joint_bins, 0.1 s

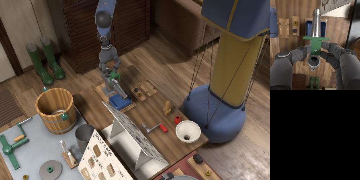R joints 96 40 -105 89 -73 9 144, 850 -258 252, 0 13 -99, 100 -9 -1, 23, tips 0 -21 177, 15 24 178, -15 24 178. Torso joints 812. Base. Camera 1586 859 1621, -41 -51 -76, -75 66 -3

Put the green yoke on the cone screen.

131 128 123 129 133 131 129 13 128 128 128 128 128 128 128 128 128 122 128 128 128
